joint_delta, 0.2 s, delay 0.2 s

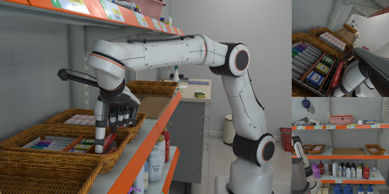R joints -48 22 72 -90 142 76, 509 285 70, 12 -6 -99, 6 -100 7, 92, tips 22 -10 176, 21 143 178, 9 63 92, -14 60 82, -31 58 74. Torso joints 404. Base. Camera 217 1053 357, 22 -96 -19, -97 -23 1

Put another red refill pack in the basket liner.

R505480523560453548485t500509502i500492502m500500500r500500499l501500500 B500500500
